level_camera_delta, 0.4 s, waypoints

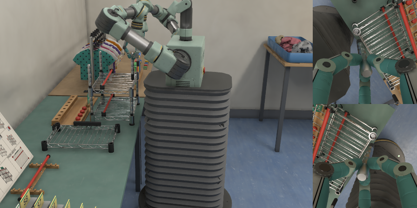R -111 468 2238, -16 99 1, 99 16 -5, 10, tips 0 -13 145, 11 6 145, -11 6 145. L -125 468 1953, -16 99 1, -99 -16 5, 10, tips 0 12 145, 11 -7 145, -11 -7 145. Base. Camera 850, 0 35 94, 100 0 0

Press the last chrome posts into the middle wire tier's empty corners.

R498516508500500500499t500518489i476485481m525486481 L496515491500500499499t500480488i475515482m525514482 B500500500
